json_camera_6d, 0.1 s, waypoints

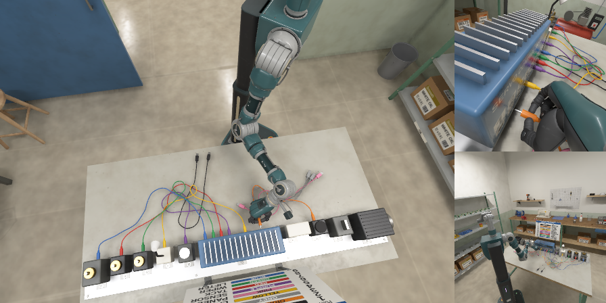R 141 314 1069, 7 71 70, -98 17 -8, 2, tips 18 34 106, 18 57 108, 7 45 62, -10 43 56, -22 42 51. Base. Camera 1142, 1 -39 -92
{"arm": {"position": [0.141, 0.314, 1.069], "rotation": [0.174, 0.683, -0.709, -0.982, 0.171, -0.076], "gripper": 0.002, "thumb": [0.018, 0.034, 0.106], "index": [0.018, 0.057, 0.108], "middle": [0.007, 0.045, 0.062], "ring": [-0.010, 0.043, 0.056], "little": [-0.022, 0.042, 0.051]}, "base": [0.000, 0.000, 0.000]}

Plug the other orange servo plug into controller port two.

{"arm": {"position": [0.143, 0.323, 1.065], "rotation": [0.174, 0.683, -0.710, -0.982, 0.171, -0.077], "gripper": 0.000, "thumb": [0.018, 0.040, 0.104], "index": [0.019, 0.051, 0.105], "middle": [0.007, 0.045, 0.063], "ring": [-0.010, 0.043, 0.056], "little": [-0.021, 0.042, 0.050]}, "base": [0.000, 0.000, 0.000]}
